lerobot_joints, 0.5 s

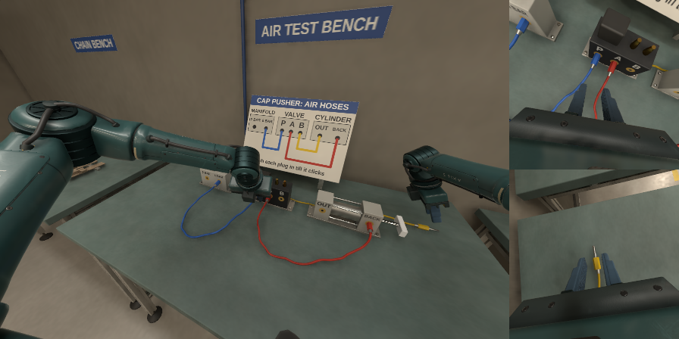R joints 93 35 -112 43 -103 89 -69, 588 -485 69, -10 -50 -86, -98 20 0, 28. L joints 108 26 -114 104 72 -64 81, 535 81 109, 49 -2 -87, -5 -100 -1, 28. Torso joints 372. Base. Camera 118 14 473, 84 14 -52, 16 -99 0
{"right_j1.pos": 92.9, "right_j2.pos": 35.1, "right_j3.pos": -111.6, "right_j4.pos": 43.2, "right_j5.pos": -102.7, "right_j6.pos": 88.5, "right_j7.pos": -68.9, "right_grip.pos": 26, "left_j1.pos": 108.4, "left_j2.pos": 26.4, "left_j3.pos": -113.8, "left_j4.pos": 103.6, "left_j5.pos": 72.2, "left_j6.pos": -64.1, "left_j7.pos": 80.7, "left_grip.pos": 26, "t1.pos": 372.4, "forward.pos": 0.0, "left.pos": 0.0, "turn_left.pos": 0.0}

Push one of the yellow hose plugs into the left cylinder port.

{"right_j1.pos": 87.6, "right_j2.pos": 31.4, "right_j3.pos": -111.3, "right_j4.pos": 36.7, "right_j5.pos": -102.1, "right_j6.pos": 85.9, "right_j7.pos": -67.9, "right_grip.pos": 26, "left_j1.pos": 108.4, "left_j2.pos": 26.4, "left_j3.pos": -113.8, "left_j4.pos": 103.6, "left_j5.pos": 72.1, "left_j6.pos": -64.1, "left_j7.pos": 80.7, "left_grip.pos": 26, "t1.pos": 372.5, "forward.pos": -0.1, "left.pos": 0.1, "turn_left.pos": 0.0}
